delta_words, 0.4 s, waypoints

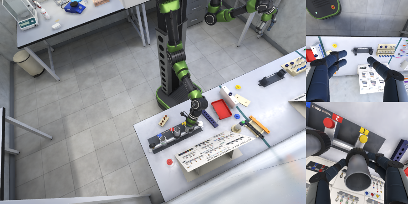R 142 1101 400, 2 100 2, 60 -3 80, 48, tips 0 -33 145, 12 32 147, -12 32 147. L 675 832 966, 17 98 -11, 92 -12 36, 48, tips 0 33 145, 12 -32 147, -12 -32 146. Base. Camera 1218, -9 87 48, 99 10 0

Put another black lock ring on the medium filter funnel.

R right 2 down 2 near 2 cw 61 tipleft 1 close 14t500513497i500489498m500488498 L near 1 tipaway 0 open 1t500500500i500500500m500499500 B500500500
